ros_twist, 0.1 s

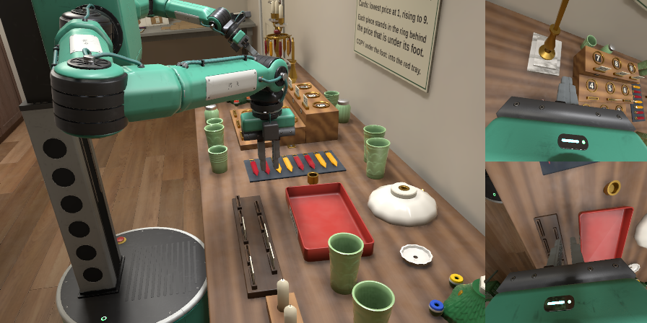R 448 -419 884, 0 1 -100, 100 -2 0, 18. L 561 355 945, 66 -26 -70, -8 -96 27, 0. Base. Camera 304 -1229 1313, 9 89 -46, 99 -14 -6

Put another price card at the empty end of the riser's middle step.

right_twist: {linear: {x: -0.045, y: -0.235, z: -0.003}, angular: {x: 0.00, y: 0.00, z: 0.00}}
right_gripper: {position: 0.018}
left_twist: {linear: {x: 0.000, y: 0.000, z: 0.000}, angular: {x: 0.00, y: 0.00, z: 0.00}}
left_gripper: {position: 0.000}
cmd_vel: {linear: {x: 0.000, y: 0.000}, angular: {z: 0.00}}
